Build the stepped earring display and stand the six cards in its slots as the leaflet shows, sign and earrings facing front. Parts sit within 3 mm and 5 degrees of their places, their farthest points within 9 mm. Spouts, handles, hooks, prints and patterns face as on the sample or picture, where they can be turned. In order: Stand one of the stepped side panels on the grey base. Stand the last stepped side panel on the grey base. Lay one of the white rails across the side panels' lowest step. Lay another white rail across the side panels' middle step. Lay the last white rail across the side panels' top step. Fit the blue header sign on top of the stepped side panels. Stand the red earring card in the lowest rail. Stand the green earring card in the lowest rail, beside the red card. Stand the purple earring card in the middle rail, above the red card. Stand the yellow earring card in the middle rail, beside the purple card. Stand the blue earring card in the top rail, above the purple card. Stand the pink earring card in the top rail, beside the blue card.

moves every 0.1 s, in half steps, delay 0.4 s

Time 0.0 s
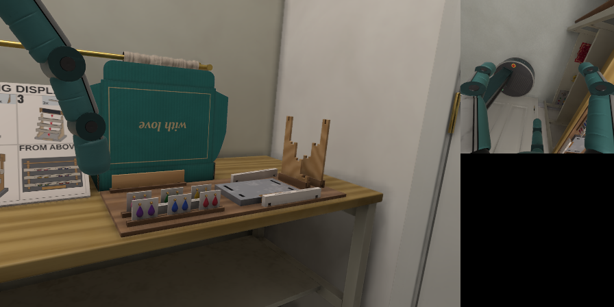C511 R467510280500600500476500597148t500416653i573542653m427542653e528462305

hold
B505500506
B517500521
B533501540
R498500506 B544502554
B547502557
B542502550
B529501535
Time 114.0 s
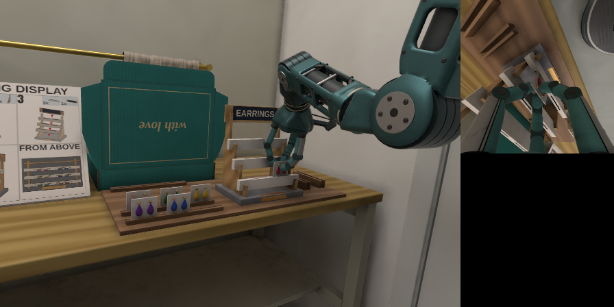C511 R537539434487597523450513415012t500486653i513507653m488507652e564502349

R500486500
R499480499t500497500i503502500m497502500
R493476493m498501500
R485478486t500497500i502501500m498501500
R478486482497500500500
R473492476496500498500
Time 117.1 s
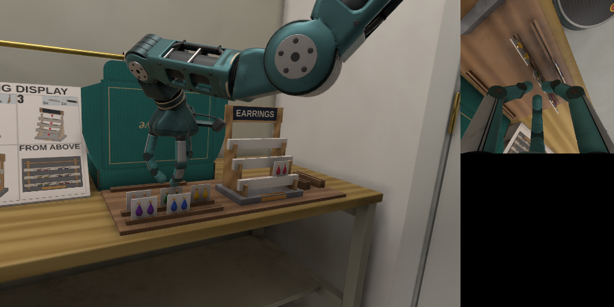C511 R474544402497600505451503413019t500482653i515509652m485509652e527487354

R500514500t500502499i497498499m503498499
Rt500503499i496498498m504498498
R500500500t500499501i501500501m499500501
Rt500501501i500500501m500500501
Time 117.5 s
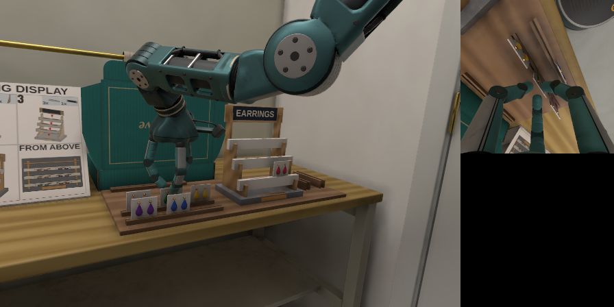C511 R474548402497600505451503413016t500484652i514508652m486508652e526487354

Rt500502501i499499502m501499502
Rt500505500i497498501m503498501
Rt500505500i496498500m504498500
Rt500505500i495497500m505497500
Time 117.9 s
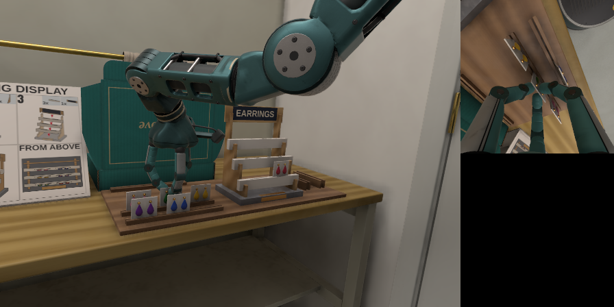C511 R474550402497600505451503413009t500486651i511506651m489506651e526487355

Rt500505500i499499500m505497500
Rt500501499i498499499m502499499
Rt500504497i493496495m505497496
R500500500i491495495m505497496
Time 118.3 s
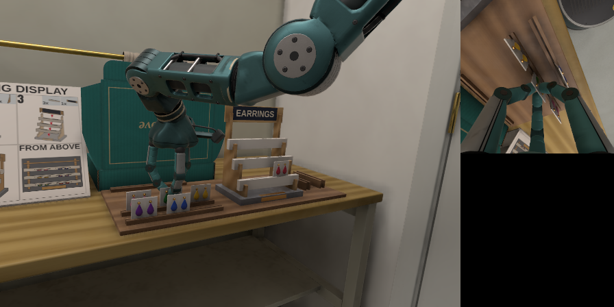C511 R474550402497600505451503413006t500489652i510506653m490506653e526487354

R500494500t500505498m506497497
R500486500
R500480500
R500480500i493496496
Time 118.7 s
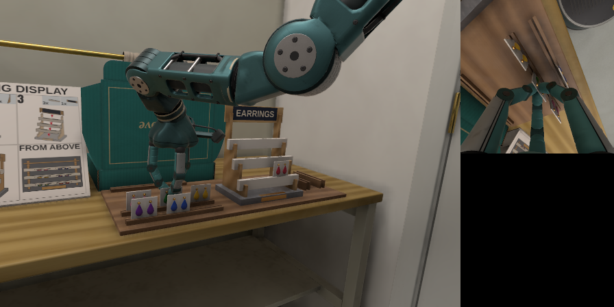C511 R474550402497600505451503413003t500491652i510506653m492504653e526487354

R500488500
hold
hold
hold
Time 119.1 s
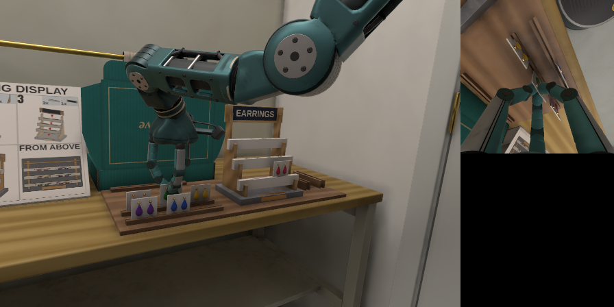C511 R474547402497600505451503413002t500492652i509505653m493504653e526487354

hold
R501490501
R504478502
R512464505
R519456510499500499500
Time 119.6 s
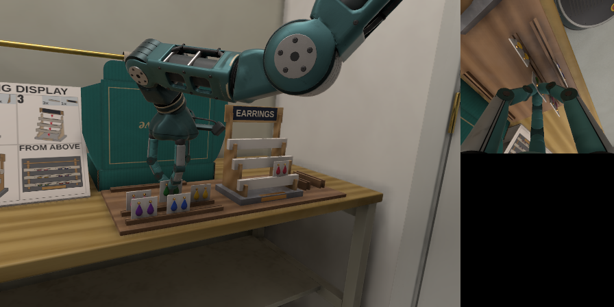C511 R474546402497600505451503413002t500492652i509505653m493504653e526487354

R526456514
R530464516
R534474517499500499500
R540478521
